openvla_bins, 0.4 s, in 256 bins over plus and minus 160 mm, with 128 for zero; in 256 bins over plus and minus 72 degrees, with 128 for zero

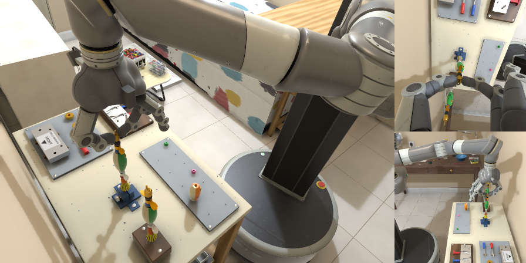R -157 12 539, -9 70 71, 68 -47 55, 7, tips 0 -18 158, 30 101 174, 0 12 159, -30 95 176. Base. Camera 623, 9 -70 -71

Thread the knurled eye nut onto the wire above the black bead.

128 129 127 121 188 189 0 128 128 128 128 128 128 128 128 128 128 128 128 128 128 128
